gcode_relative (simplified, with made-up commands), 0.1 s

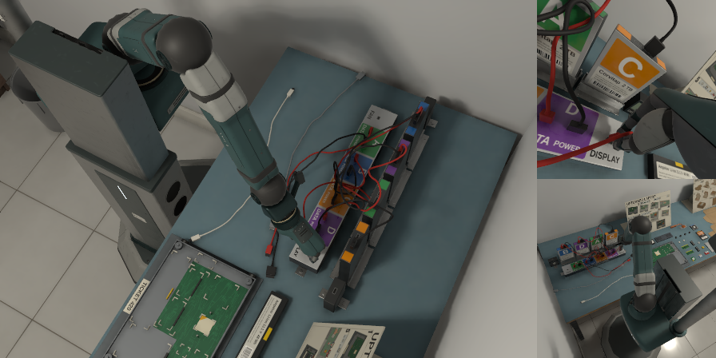R -96 -533 63, 2 6 -100, -30 -95 -6, 0, tips 13 35 126, 17 52 126, 6 44 68. Base. Camera -520 -782 1431, 35 28 -89, 49 -87 -7

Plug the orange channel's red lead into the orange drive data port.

G91 G1 X0.4 Y0.4 Z0.7 A-0.1 B0.6 C0.7 S0.3
M100 (thumb) 0.0 1.5 -0.5
M100 (index) 0.0 -1.0 -0.5
M100 (middle) 0.0 0.0 -1.7
